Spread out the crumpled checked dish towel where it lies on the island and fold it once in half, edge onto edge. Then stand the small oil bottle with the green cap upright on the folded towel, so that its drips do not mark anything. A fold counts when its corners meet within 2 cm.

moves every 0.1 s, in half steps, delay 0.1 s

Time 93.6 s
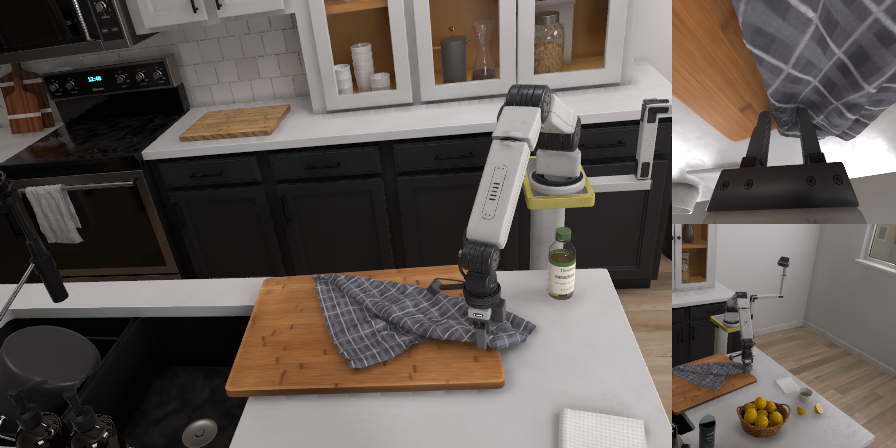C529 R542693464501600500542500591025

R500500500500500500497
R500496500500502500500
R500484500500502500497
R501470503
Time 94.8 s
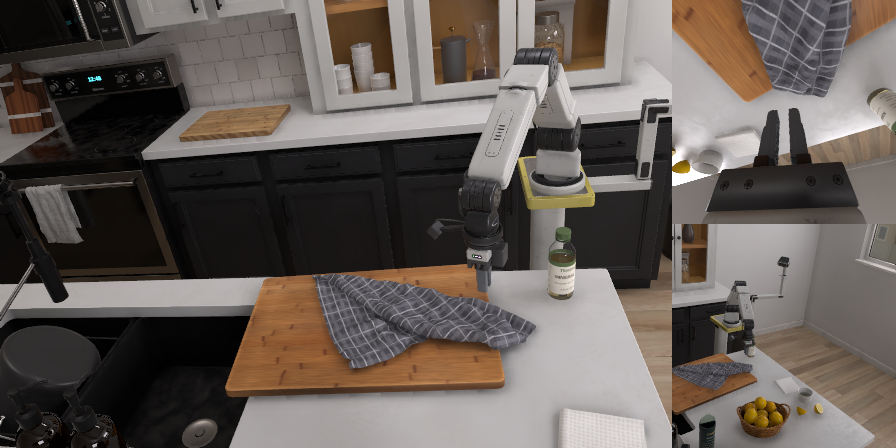C529 R544661468500600500551500586005

R503482503500504500497
hold
hold
hold
R497516497500496500508
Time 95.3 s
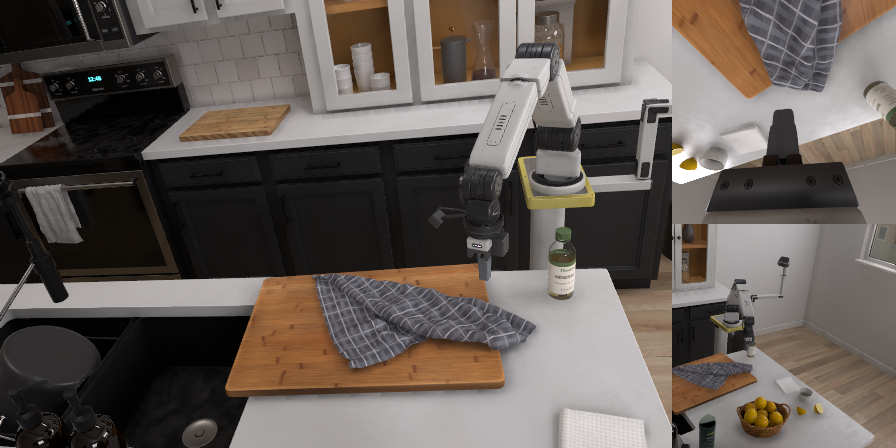C529 R544658469500600500554500584000

R492536493500492500518
R485560488500488500500
R482576485500486500530
R480588484500484500500
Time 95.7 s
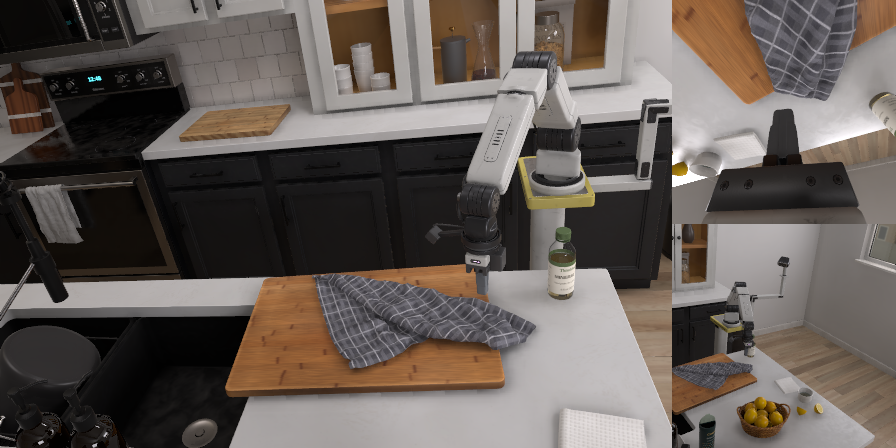C529 R542670467500600500547500588002

R480588484500484500532
R485574488500486500500
R492558493
R495550496498496499500
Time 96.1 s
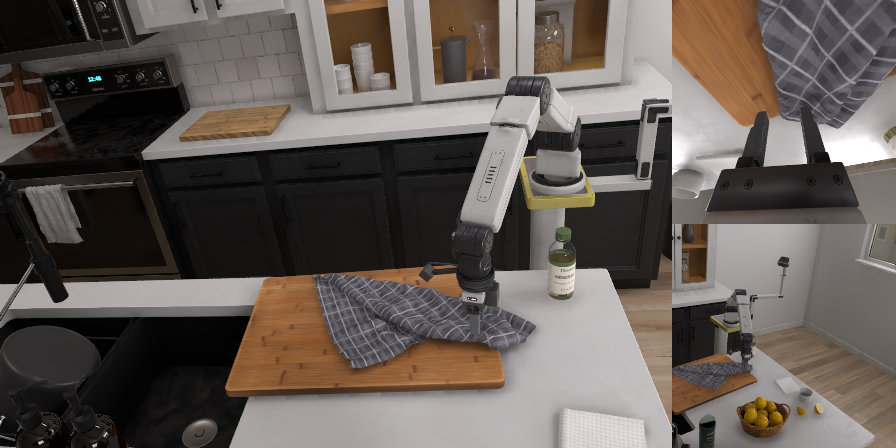C529 R538686464500600500538500592034

R498546499
R500540500
R500532500500500500497
R500520500500498500500
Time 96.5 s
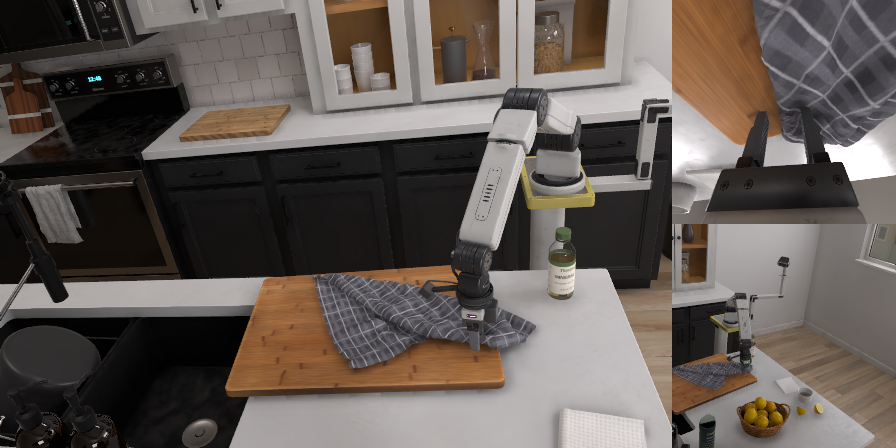C529 R538694464501600500537500593034

R500506500500498500497
hold
R502504501500502500497
R502504501500500500500
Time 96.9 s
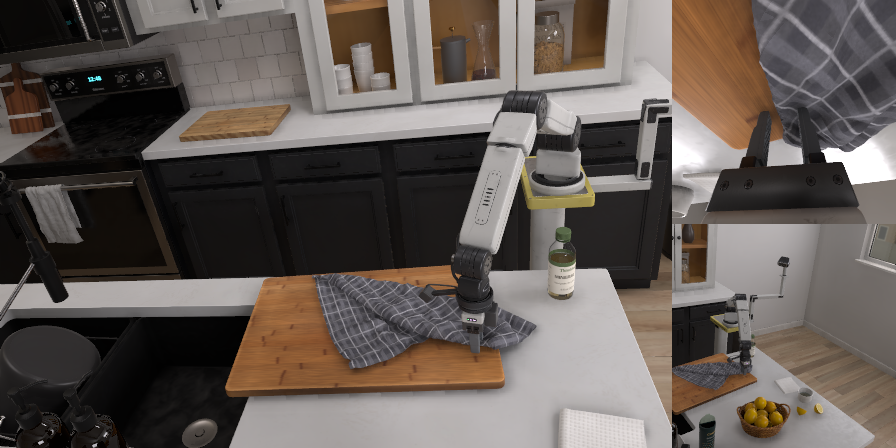C529 R538695464500600500537500593026

R500504500500498500497
R500504500500500500500
R502504501500502500497
R502504501500500500500
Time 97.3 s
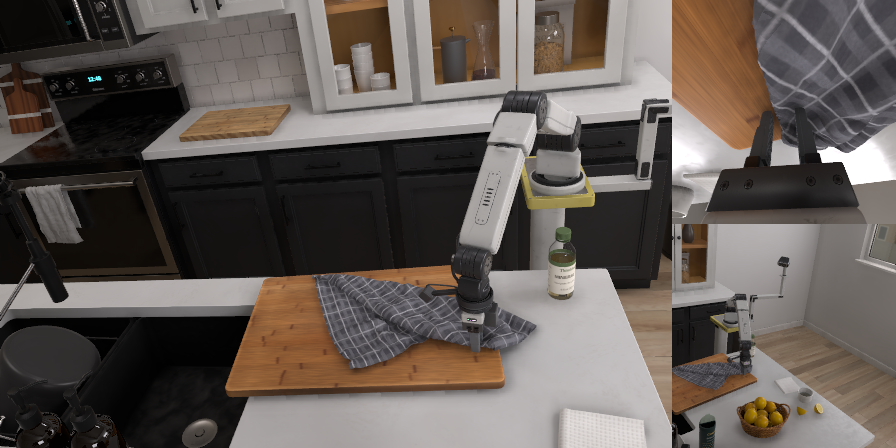C529 R538695464500600500537500593020

R502504501500498500497
R500504500500500500500
R500502500500502500497
R502490501
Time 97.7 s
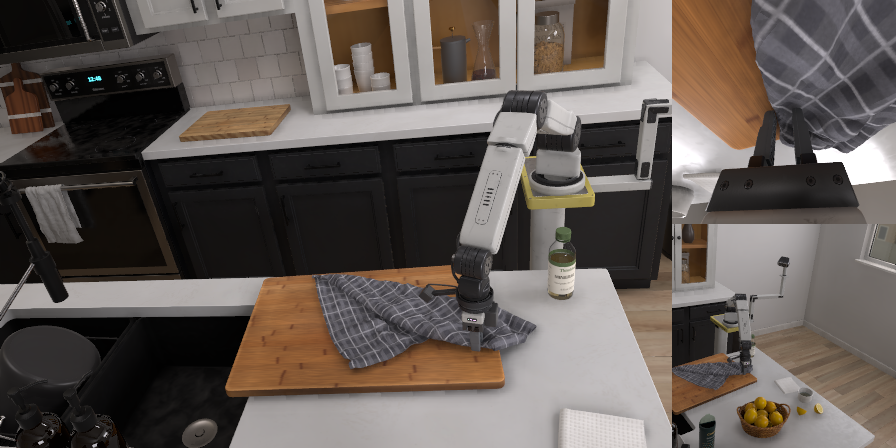C529 R538695464500600500537500593014

R504476501500502500497
R505460504
R504450506500500500497
R503456503
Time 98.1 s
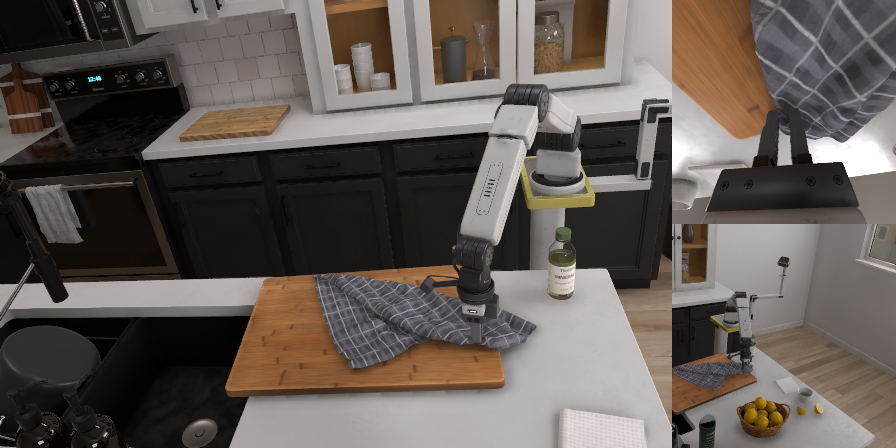C529 R539689464500600500538500593007

R503468503500500500497
R502484501
R500494500
hold
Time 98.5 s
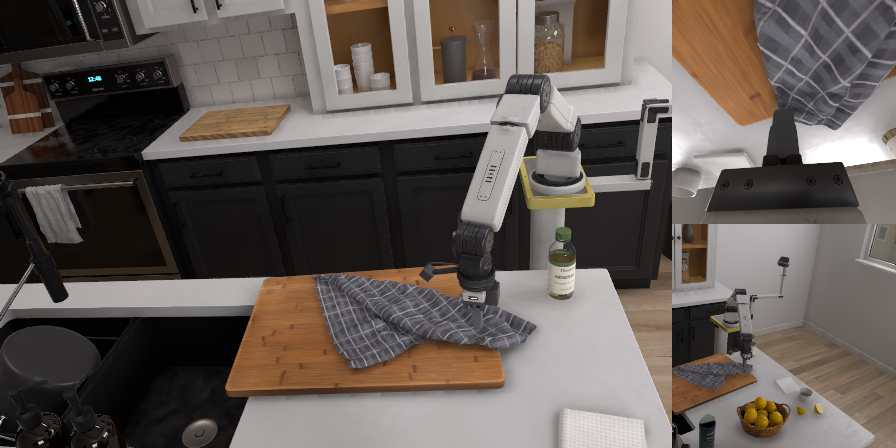C529 R539683465500600500538500593000

hold
R499514497500500500535
R496530492
R498542495
R499544497
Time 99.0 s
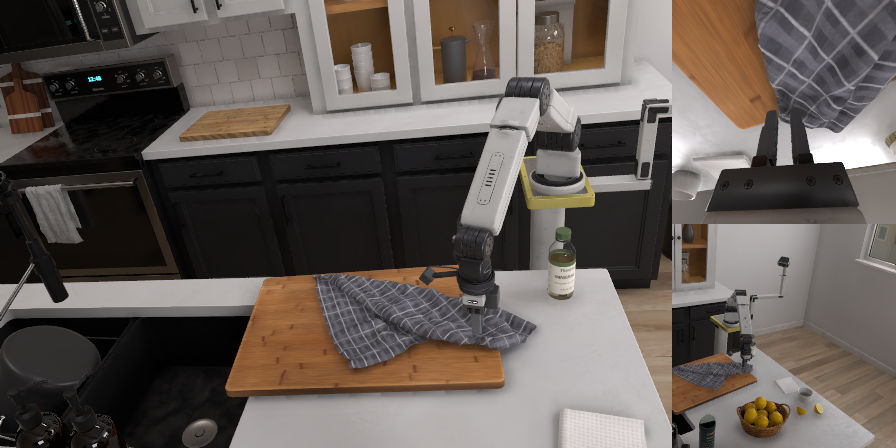C529 R539686464500600500538500593024

R500540500
R500532500500500500487
R500520500500498500500
R500506500500496500485
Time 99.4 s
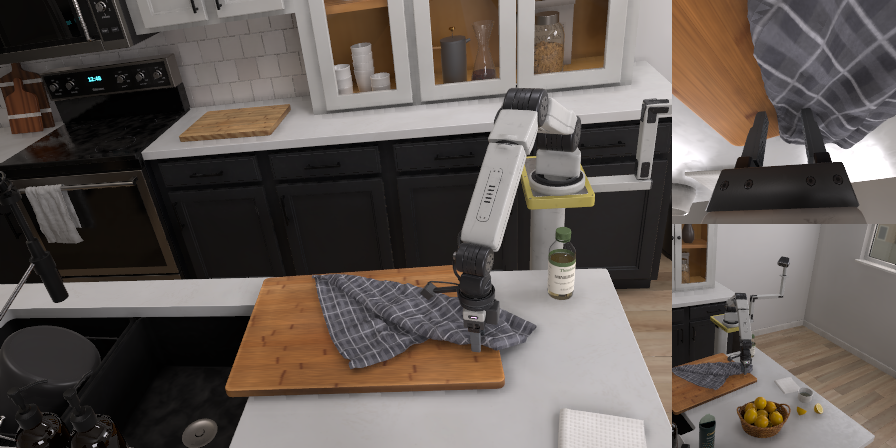C529 R539694464500600500538500593027

R500502500500498500500
R500502500500502500494
hold
R500502500500498500497
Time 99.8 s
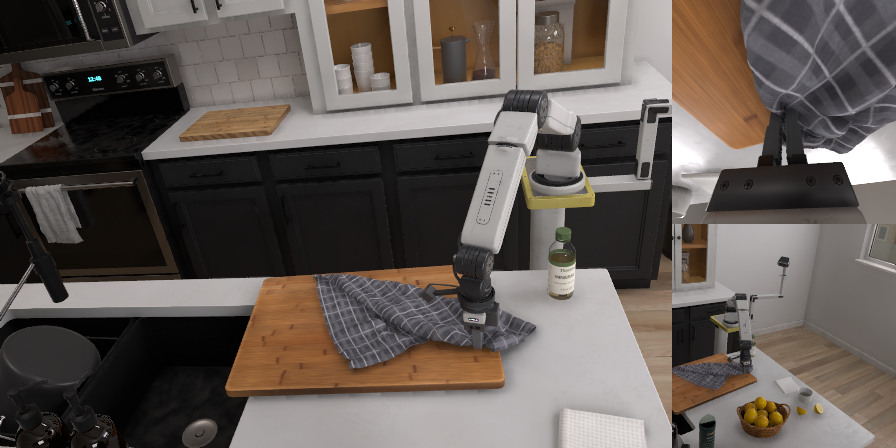C529 R539695464500600500537500593004

R500502500500498500500
R500502500500502500500
R500502500500502500500
R500502500500498500500
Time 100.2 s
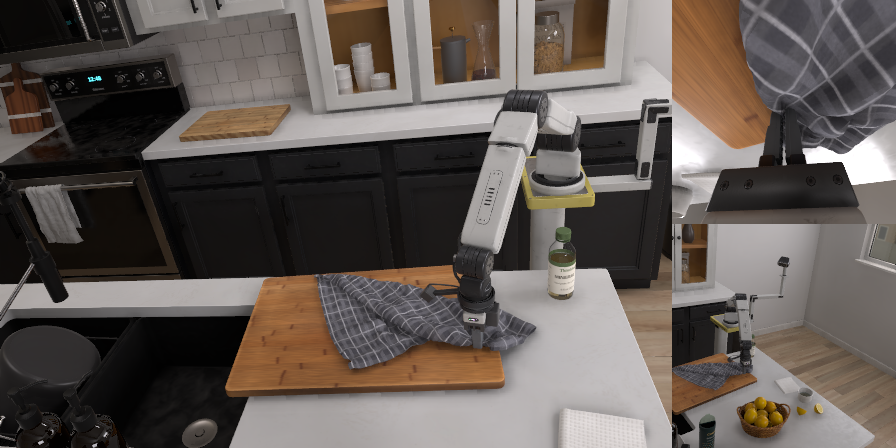C529 R539695464500600500537500593003

R500502500500498500507
R502500501500502500500
R501492503500504500505
R501478503
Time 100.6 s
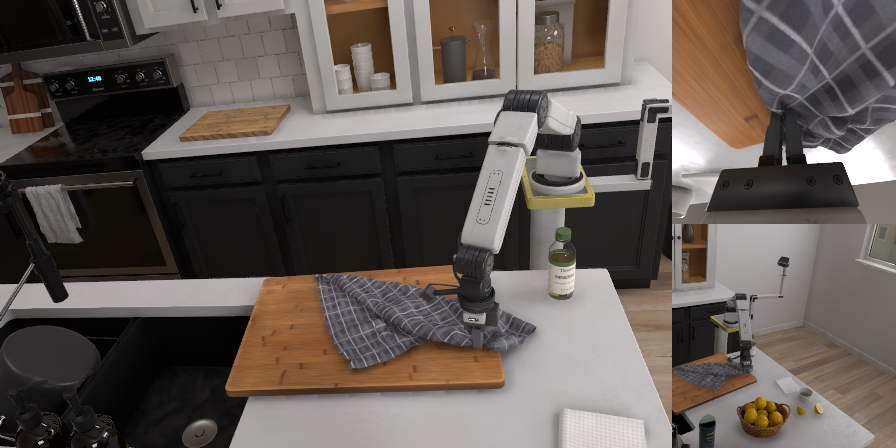C529 R539695464500600500537500593004

R501464503500500500506
R501456503
R501460503
R501472503
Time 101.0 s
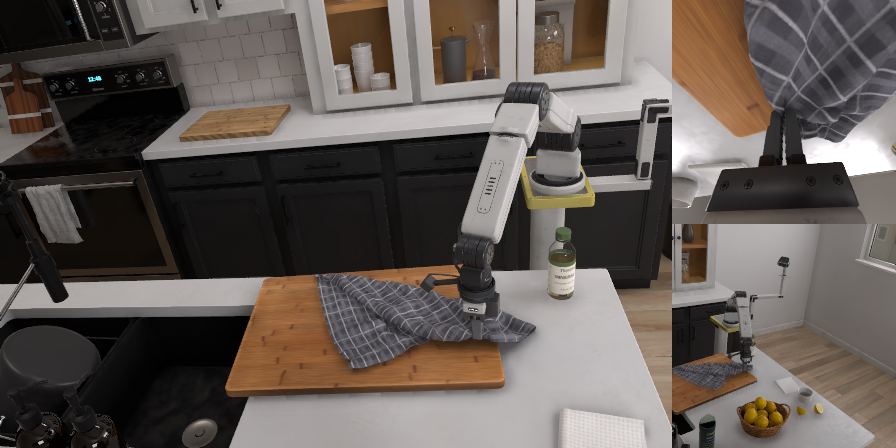C529 R539688464500600500538500593003

R501486503
hold
hold
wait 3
R500486500500506500500
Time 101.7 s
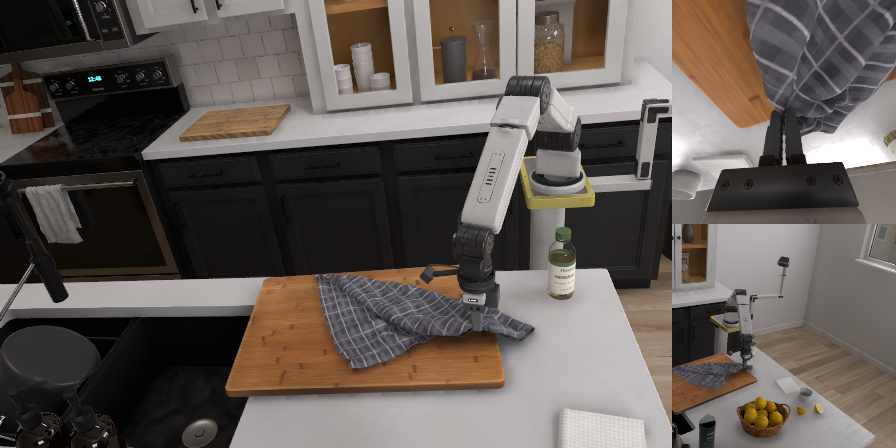C529 R539684465500600500538500593003

R501470503500510500500
R502450505500518500500
R504434508500526500500
R507418511500538500500
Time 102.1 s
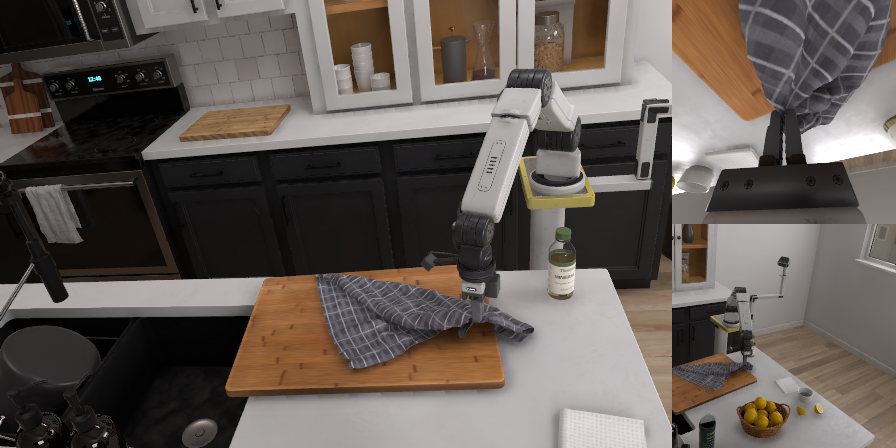C529 R539677466500600500547500588003

R509412516500548500500
R508418518500550500500
R506432517501544498500
R506450513501532498500
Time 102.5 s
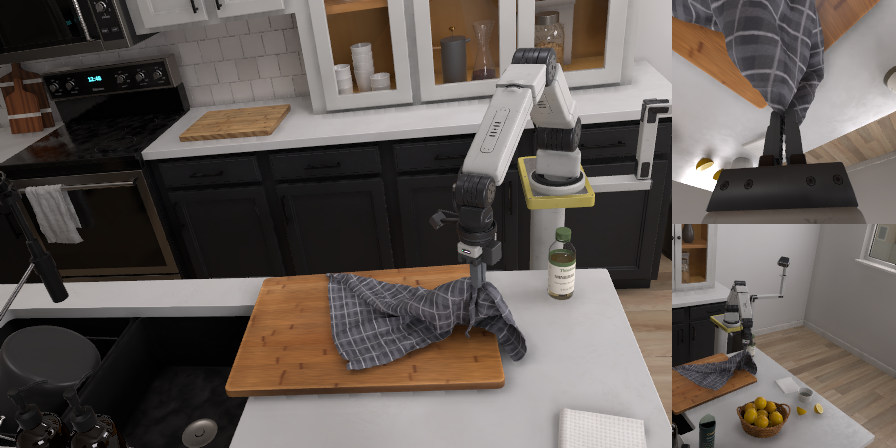C529 R541659469500600500573500568003

R505468508500522500500
R502484505500512500500
hold
hold
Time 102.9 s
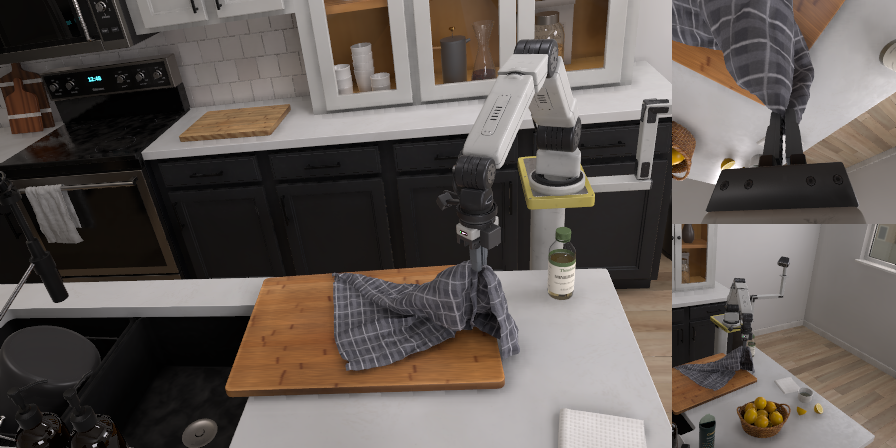C529 R542653471500600500582500557003

hold
hold
hold
hold
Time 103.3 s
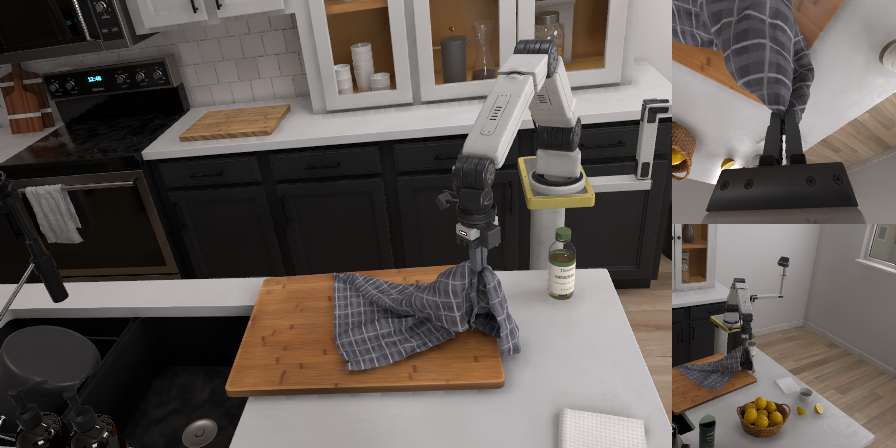C529 R542653471500600500582500557003

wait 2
R494486498498506499500
R487470495496514499500
R475448493494522498500
R467430490491530495500
R460416487489538494500
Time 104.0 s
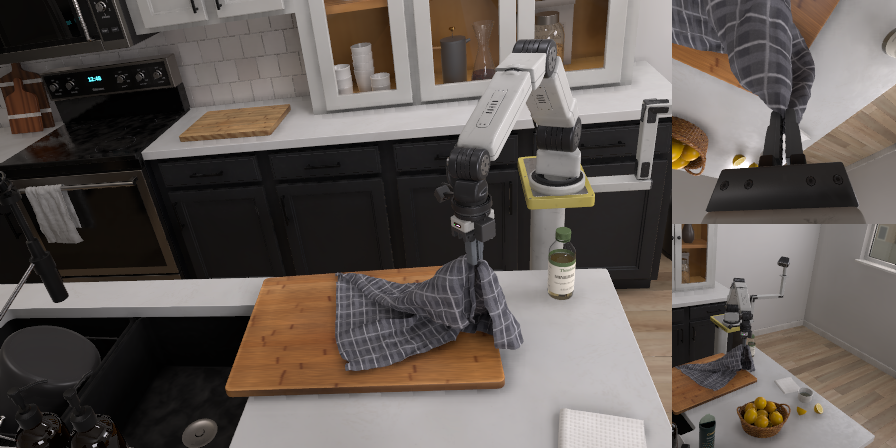C529 R539647470501600497587500549003

R455412483491542497500
R455416483491540497500
R461428485492534499500
R472448490494526500500
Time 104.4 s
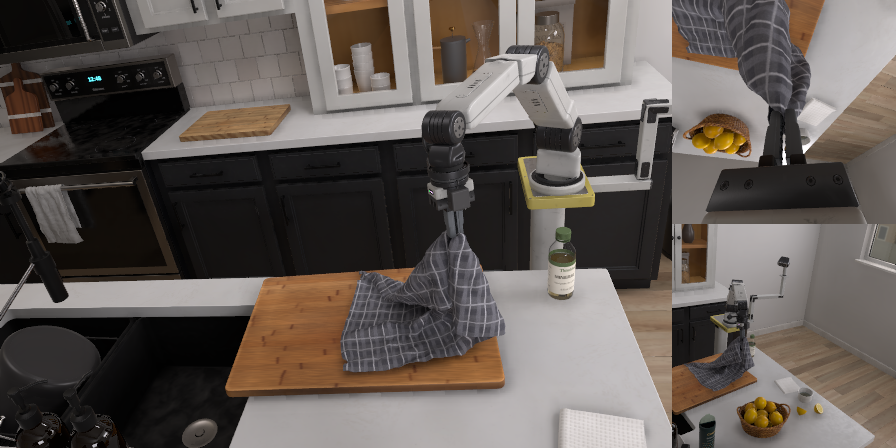C529 R529627466503599488598500519003

R482466491496518499500
R491482495
hold
R500500500
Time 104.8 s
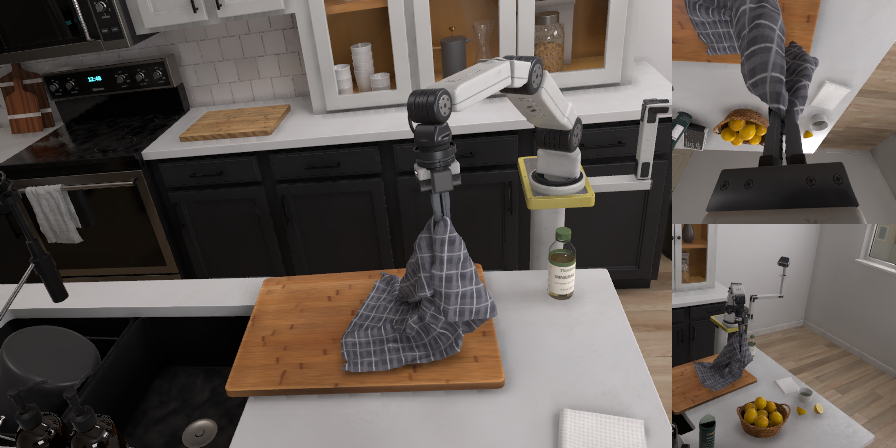C529 R526621465502599486600500509003

hold
hold
hold
hold
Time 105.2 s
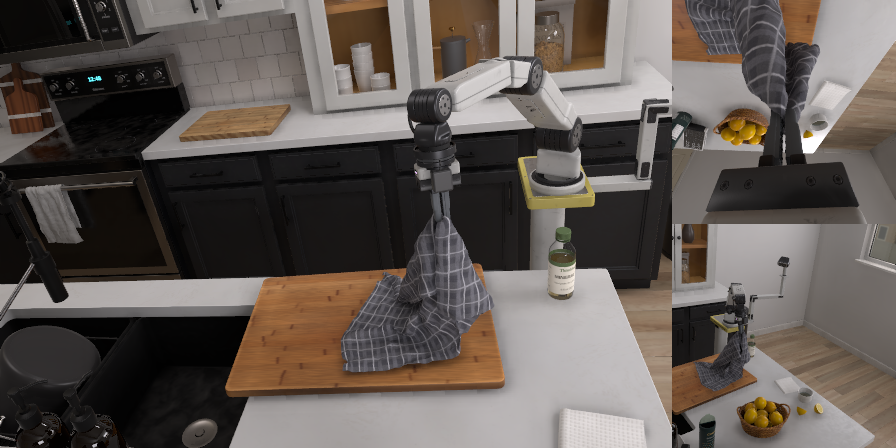C529 R526621465502599486600500509003

hold
hold
hold
hold
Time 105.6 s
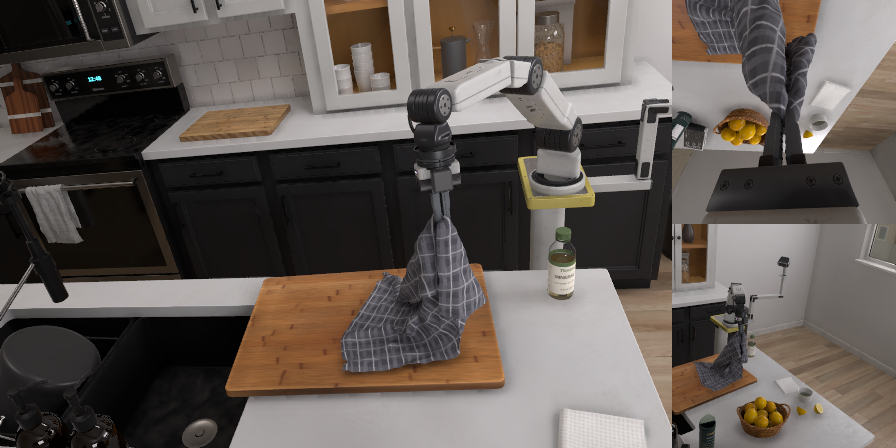C529 R526621465502599486600500509003

hold
hold
hold
R511508493502496501500
